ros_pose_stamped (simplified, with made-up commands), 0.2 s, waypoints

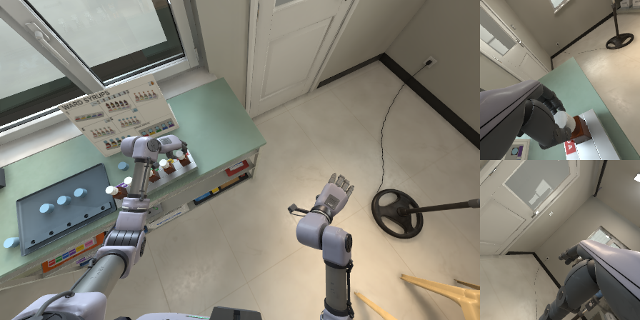R 390 -304 244, 37 -38 -85, 75 -42 52, 96, tips 15 -12 123, 26 105 124, 5 106 125, -16 106 122, -40 102 103. L 517 319 136, 0 1 -100, -71 70 1, 26, tips 16 -26 124, 22 -68 125, 5 -67 125, -12 -43 56, -28 -40 51. Base. Camera 216 6 916, 36 4 -93, 10 -99 0
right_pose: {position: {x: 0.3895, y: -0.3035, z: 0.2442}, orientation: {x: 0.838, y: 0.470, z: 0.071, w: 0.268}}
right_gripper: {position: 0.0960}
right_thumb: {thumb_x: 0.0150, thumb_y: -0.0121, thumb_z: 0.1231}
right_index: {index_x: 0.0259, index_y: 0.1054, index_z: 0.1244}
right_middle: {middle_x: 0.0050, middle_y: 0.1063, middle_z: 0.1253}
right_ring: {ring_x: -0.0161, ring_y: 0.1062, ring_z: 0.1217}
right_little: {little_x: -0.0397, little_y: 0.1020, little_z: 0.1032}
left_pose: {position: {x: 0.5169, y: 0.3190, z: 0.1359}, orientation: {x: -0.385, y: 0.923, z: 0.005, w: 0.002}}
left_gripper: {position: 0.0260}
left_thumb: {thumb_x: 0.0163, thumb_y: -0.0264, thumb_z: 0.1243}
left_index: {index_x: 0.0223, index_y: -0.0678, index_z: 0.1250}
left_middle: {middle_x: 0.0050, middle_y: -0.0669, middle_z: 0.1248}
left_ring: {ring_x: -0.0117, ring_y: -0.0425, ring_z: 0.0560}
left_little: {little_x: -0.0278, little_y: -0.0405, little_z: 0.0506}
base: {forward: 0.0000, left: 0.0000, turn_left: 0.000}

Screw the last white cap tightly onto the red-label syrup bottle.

right_pose: {position: {x: 0.3898, y: -0.3039, z: 0.2444}, orientation: {x: 0.838, y: 0.469, z: 0.070, w: 0.268}}
right_thumb: {thumb_x: 0.0150, thumb_y: -0.0120, thumb_z: 0.1231}
right_ring: {ring_x: -0.0161, ring_y: 0.1062, ring_z: 0.1218}
left_pose: {position: {x: 0.5169, y: 0.3195, z: 0.1355}, orientation: {x: -0.155, y: 0.988, z: 0.002, w: -0.002}}
left_gripper: {position: 0.0111}
left_thumb: {thumb_x: 0.0162, thumb_y: -0.0432, thumb_z: 0.1193}
left_index: {index_x: 0.0215, index_y: -0.0591, index_z: 0.1233}
left_middle: {middle_x: 0.0050, middle_y: -0.0587, middle_z: 0.1222}
left_ring: {ring_x: -0.0116, ring_y: -0.0426, ring_z: 0.0559}
left_little: {little_x: -0.0274, little_y: -0.0398, little_z: 0.0513}
base: {forward: -0.0001, left: 0.0002, turn_left: 0.000}
